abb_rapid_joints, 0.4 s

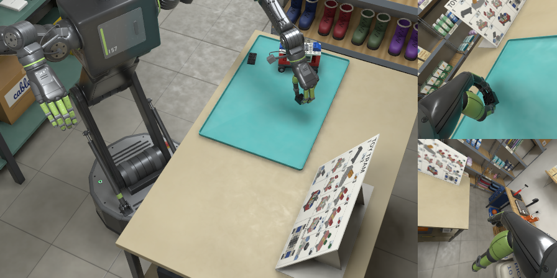R joints 6 114 31 117 -72 79 -142, 368 -325 1263, 0 0 -100, 100 0 0, 96, tips 15 -12 123, 21 106 124, 4 106 125, -13 107 122, -28 104 102. L joints 58 81 -76 90 77 -35 12, 484 486 892, 0 1 -100, -100 4 0, 26, tips 16 -27 124, 23 -68 125, 6 -68 125, -10 -41 58, -21 -40 53. Torso joints 456. Base. Camera 1391 -532 2323, -52 34 -78, 58 81 -3
T_ROB_R: MoveAbsJ [6.3,114.0,31.1,117.4,-72.4,79.0,-141.7], vmax, fine, tool0;
T_ROB_R: g_MoveTo 96.0;
T_ROB_R: Set_thumb [15.0,-12.1,123.1];
T_ROB_R: Set_index [21.1,105.7,124.2];
T_ROB_R: Set_middle [4.0,106.3,125.3];
T_ROB_R: Set_ring [-12.5,106.7,121.6];
T_ROB_R: Set_little [-28.1,104.4,102.2];
T_ROB_L: MoveAbsJ [57.9,80.6,-76.4,89.8,76.9,-35.4,11.6], vmax, fine, tool0;
T_ROB_L: g_MoveTo 25.6;
T_ROB_L: Set_thumb [15.5,-27.5,123.6];
T_ROB_L: Set_index [23.3,-68.2,124.8];
T_ROB_L: Set_middle [6.4,-68.1,125.0];
T_ROB_L: Set_ring [-9.6,-40.6,58.3];
T_ROB_L: Set_little [-21.2,-39.9,53.0];
Set_torso [456.2];
Set_base [0.0,0.0,0.0];

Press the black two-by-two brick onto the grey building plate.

T_ROB_R: MoveAbsJ [6.2,114.1,31.1,117.4,-72.4,79.0,-141.7], vmax, fine, tool0;
T_ROB_R: Set_thumb [14.9,-12.0,123.1];
T_ROB_L: MoveAbsJ [55.3,93.0,-74.7,85.6,117.2,-39.9,-40.3], vmax, fine, tool0;
T_ROB_L: g_MoveTo 11.2;
T_ROB_L: Set_thumb [18.2,-56.5,112.3];
T_ROB_L: Set_index [21.5,-52.4,119.9];
T_ROB_L: Set_middle [6.0,-53.4,118.7];
T_ROB_L: Set_ring [-10.6,-42.1,56.3];
T_ROB_L: Set_little [-21.0,-40.4,52.1];
